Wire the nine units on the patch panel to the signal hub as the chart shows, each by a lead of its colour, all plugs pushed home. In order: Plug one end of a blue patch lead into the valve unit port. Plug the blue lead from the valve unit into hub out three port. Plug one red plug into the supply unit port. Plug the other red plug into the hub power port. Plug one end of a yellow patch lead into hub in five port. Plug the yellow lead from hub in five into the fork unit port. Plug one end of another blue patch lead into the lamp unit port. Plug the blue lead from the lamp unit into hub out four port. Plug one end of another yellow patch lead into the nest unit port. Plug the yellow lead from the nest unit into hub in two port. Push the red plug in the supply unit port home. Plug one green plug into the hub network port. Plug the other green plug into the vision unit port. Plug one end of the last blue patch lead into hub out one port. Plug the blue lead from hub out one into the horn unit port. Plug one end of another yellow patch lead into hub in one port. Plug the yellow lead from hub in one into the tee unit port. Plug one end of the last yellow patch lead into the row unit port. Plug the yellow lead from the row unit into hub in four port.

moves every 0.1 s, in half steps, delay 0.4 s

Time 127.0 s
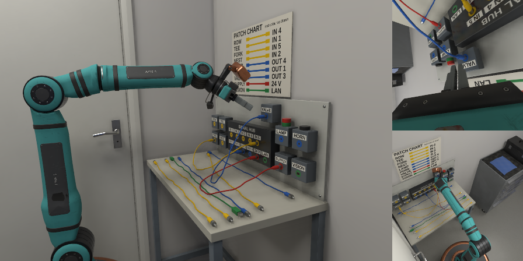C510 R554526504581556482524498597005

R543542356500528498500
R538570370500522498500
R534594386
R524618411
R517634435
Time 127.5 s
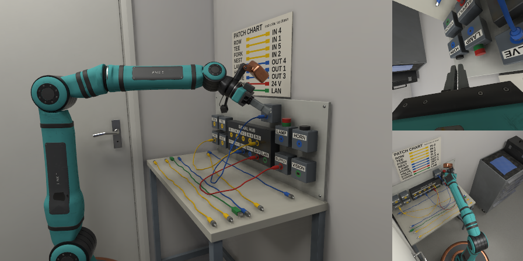C510 R563529475578555470538497593005

R510644460
R503650478
R500654490
R496652496
R496638500
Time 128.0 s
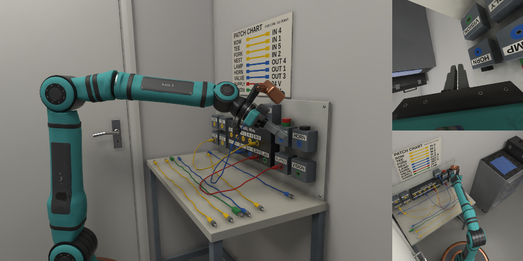C510 R569550459577554465543497590005

R496618502
R496588502
R496562502
R496536502
R496522502
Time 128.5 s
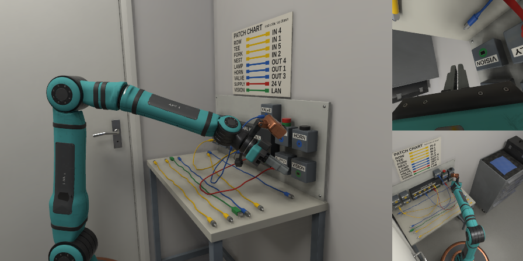C510 R569577457577554465543497590005

hold
hold
hold
R498498500
hold
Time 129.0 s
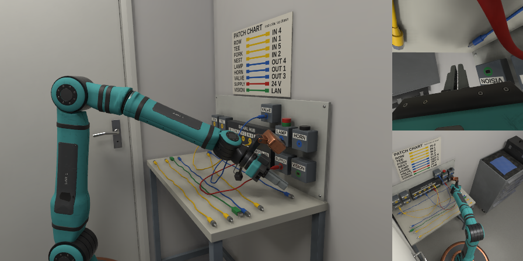C510 R569586457577554465543497590005

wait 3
R498496502
hold
hold
R501506512
R507516522500498500500
R511524531
R513526531500496500500
R511522527
R507516520500498498540
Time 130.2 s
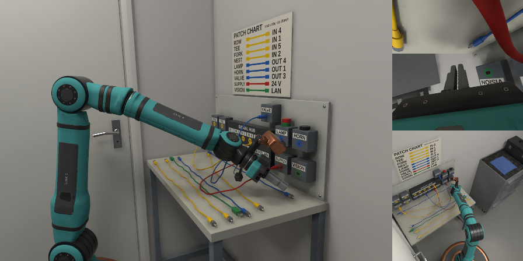C510 R569587458577554465543497590005

R503508514500498498540
R500504508500498498540
R498500504500500500540
R498498502500500500535
hold
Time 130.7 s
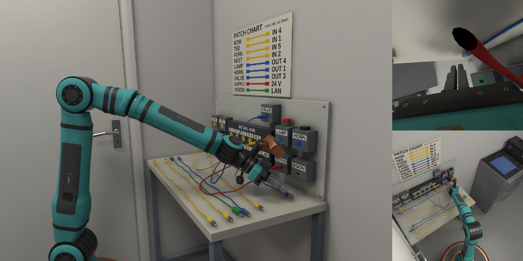C510 R571592463577554467542497591023

R498498502
R502506508
R505514514
R505522516
R503524514
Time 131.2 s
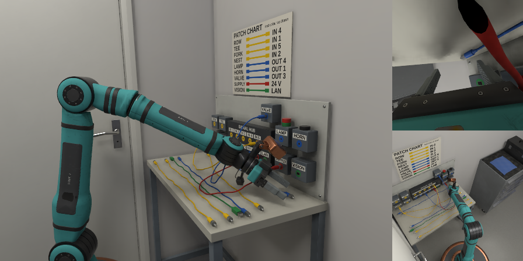C510 R571592463578554467541496591088

R500522508
R498516504
hold
hold
hold
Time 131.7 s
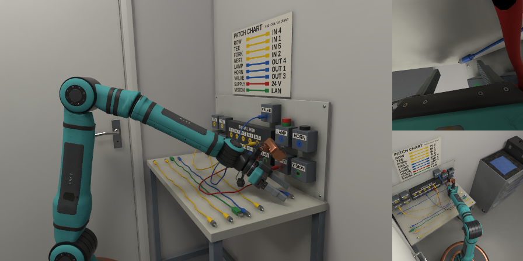C510 R572596465577554467541496591088

R498498500498500500460
R498498500498500500460
R500498500498500500460
R498496500498500498470
hold
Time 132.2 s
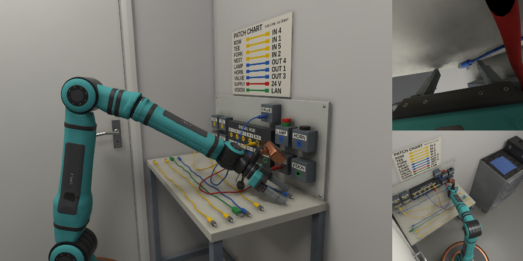C510 R572598466577554467541496591086

hold
R498498502
R498500502
R498500502500500500474
hold
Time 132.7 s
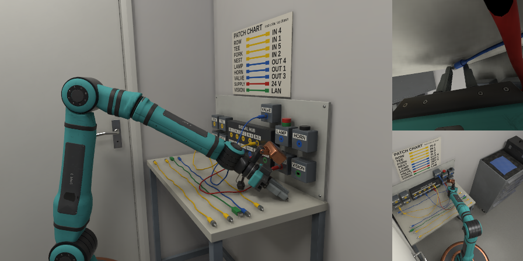C510 R572597466578554467541496591026

hold
hold
hold
hold
hold
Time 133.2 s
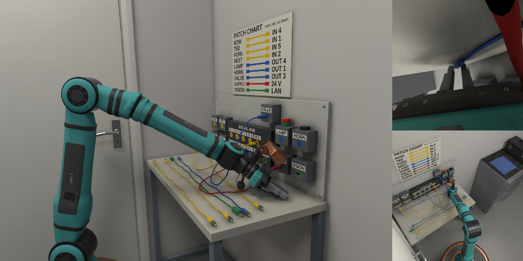C510 R572597466578554467541496591017

hold
hold
hold
hold
hold
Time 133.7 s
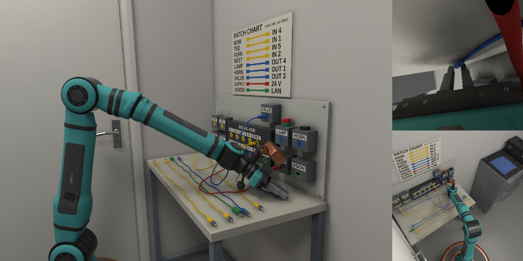C510 R572597466578554467541496591017

hold
R498502500498500500516
hold
hold
hold
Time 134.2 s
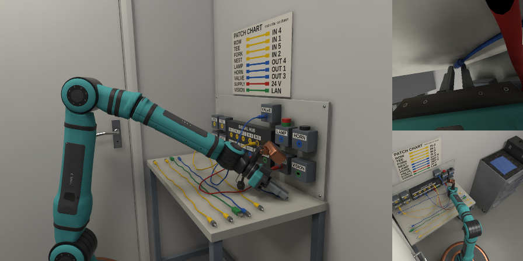C510 R572597466578554467541496591017

hold
R494496504498500500500
R490498509498500502500
R485498515498498504500
R483500517496498506500
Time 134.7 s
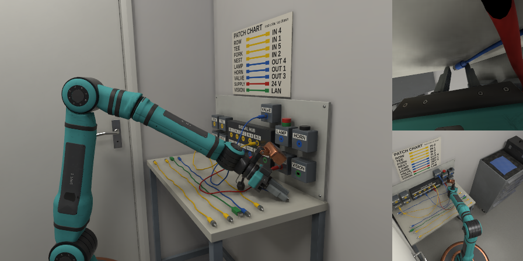C510 R572598466577554467541496591033

R483498517498498506500
R485500515498498506500
hold
R494498508
R496498506498500502500
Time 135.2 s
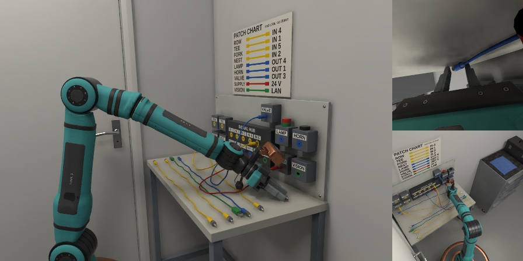C510 R571598467576556467540498591033

R496498504
hold
hold
hold
R500496500
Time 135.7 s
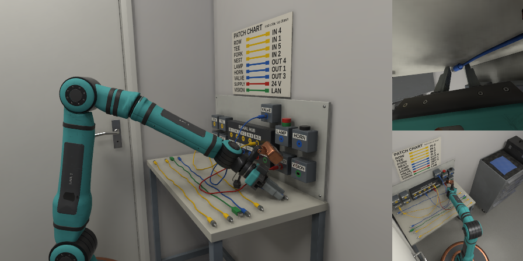C510 R569598469575557467540500592033

R502494500500500500467
hold
hold
hold
hold
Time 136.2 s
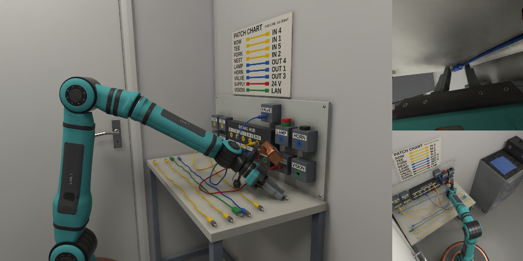C510 R569598469575557467540500592032

hold
hold
hold
R491478486
R484456467
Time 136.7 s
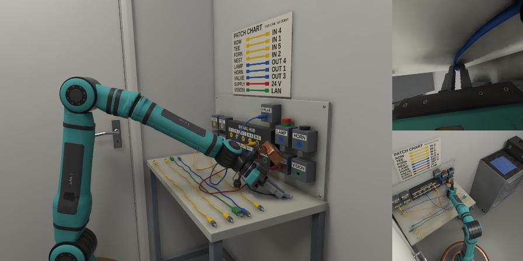C510 R570598469575557468540500592012

R473426445
R465404428
R460384428
R459370440
R462358462
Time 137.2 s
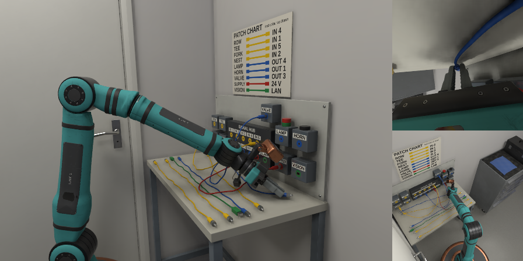C510 R568594465575558467540500592012

R465352484498498500500
R471352515500486500500
R478358541500472502500
R487376567500460500500
R494400584500452500500
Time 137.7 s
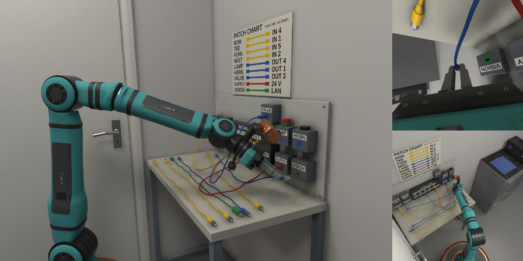C510 R562571455575557467540500592012

R498430584500448500500
R502454576500446502500
R503470568502446502500
R505478564502446500500
R503486564502446500500
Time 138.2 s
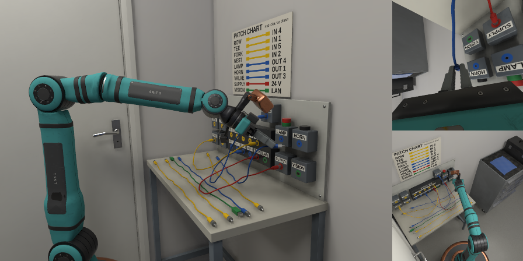C510 R559549466580558484519501598012

R503490564502446500500
R503492558502452500500
R504492550502460500500
R502494536500470500500
R499496526500478500500
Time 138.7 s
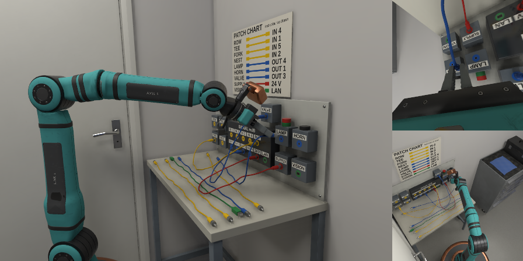C510 R560545478580559512485501599012

R497496516500486500500
R498498510
R498498506
R498498504500498500500
hold
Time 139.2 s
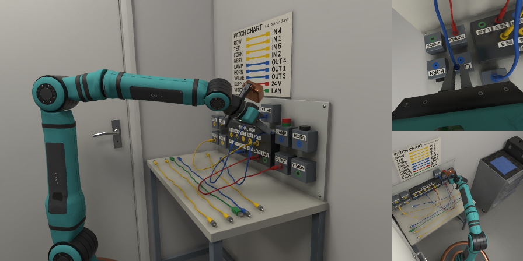C510 R561545485576559528465500594012

hold
hold
hold
hold
hold
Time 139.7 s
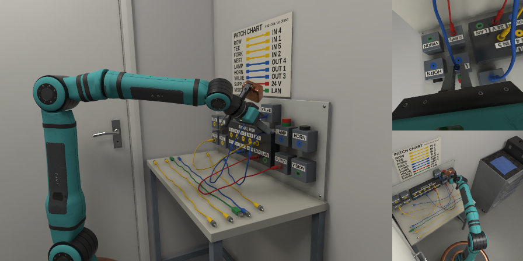C510 R561545486575559529463500593012

hold
hold
hold
hold
hold
